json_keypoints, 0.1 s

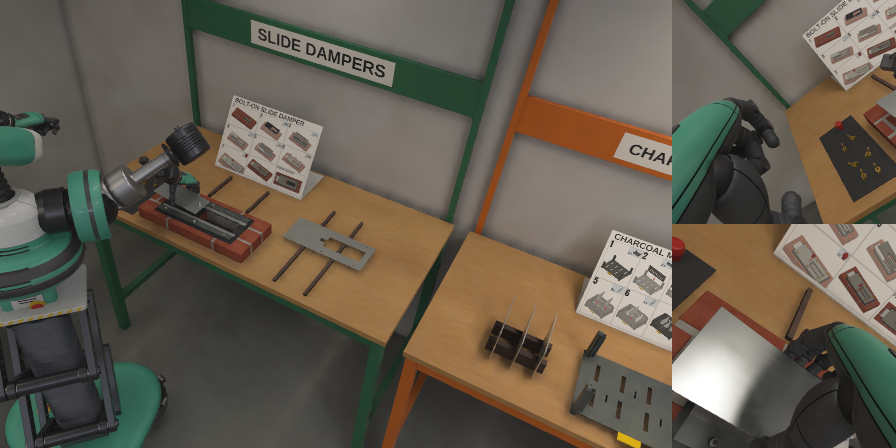R 401 -468 93, 5 7 -100, 68 -73 -2, 77, tips 16 0 124, 20 93 125, 5 92 126, -13 93 122, -28 89 109. L 423 -91 370, 20 -28 -94, -56 76 -34, 28, tips 16 -17 107, 16 -77 108, 6 -43 74, -10 -40 66, -22 -39 59. Base. Camera -1265 -353 1397, 69 -31 -66, -34 -94 8
{"right": {"points": [394.5, -476.8, 212.2, 367.8, -432.3, 93.6, 434.1, -503.6, 91.9], "thumb": [15.6, -0.1, 124.4], "index": [20.4, 92.7, 125.4], "middle": [4.6, 91.9, 125.7], "ring": [-13.3, 93.3, 121.5], "little": [-27.8, 89.2, 108.9]}, "left": {"points": [399.5, -57.6, 483.2, 409.5, -72.6, 362.1, 436.5, -109.2, 378.5], "thumb": [16.0, -16.8, 106.6], "index": [16.1, -77.0, 108.1], "middle": [6.5, -43.4, 73.7], "ring": [-9.8, -40.0, 65.8], "little": [-21.6, -38.7, 59.4]}, "base": [0.0, 0.0, 0.000]}

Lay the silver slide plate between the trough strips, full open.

{"right": {"points": [393.2, -477.5, 212.2, 372.5, -438.4, 93.2, 428.7, -499.0, 92.2], "thumb": [14.6, 24.9, 123.4], "index": [20.1, 78.4, 126.1], "middle": [4.9, 85.8, 125.5], "ring": [-12.7, 88.6, 122.3], "little": [-27.8, 90.0, 109.2]}, "left": {"points": [398.9, -57.2, 483.2, 408.8, -72.0, 362.1, 436.1, -109.0, 378.7], "thumb": [15.9, -16.3, 106.3], "index": [16.1, -77.1, 108.1], "middle": [6.5, -44.0, 73.1], "ring": [-9.8, -39.9, 65.4], "little": [-21.4, -38.8, 59.5]}}
